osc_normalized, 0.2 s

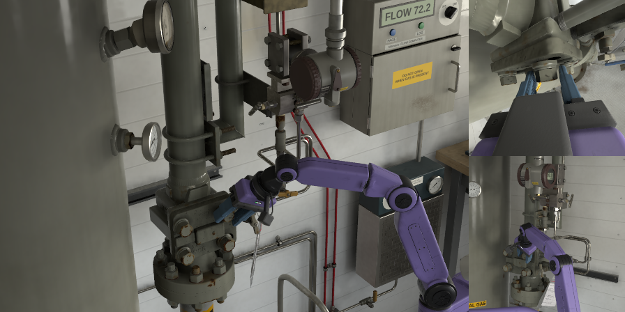R 584 189 1313, 68 -10 -73, -62 -62 -49, 43. Camera 150 1709 2285, 23 -86 -46, -97 -25 -3

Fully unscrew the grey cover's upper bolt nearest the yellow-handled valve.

[0.000, 0.005, 0.002, 0.189, -0.209, -0.016, 0.09]
